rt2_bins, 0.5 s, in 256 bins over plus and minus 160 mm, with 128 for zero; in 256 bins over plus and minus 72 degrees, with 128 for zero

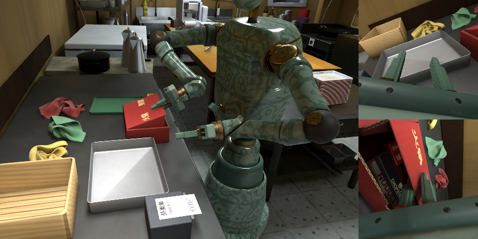R 454 -41 115, 88 -13 -46, 45 -8 89, 11. L 453 235 136, 96 -26 -14, -30 -81 -51, 46. Base. Camera 788 1012 637, -35 -82 -46, -93 37 4

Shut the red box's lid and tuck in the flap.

0 118 128 125 130 149 130 138 132 216 128 171 132 121 149 128 128 128
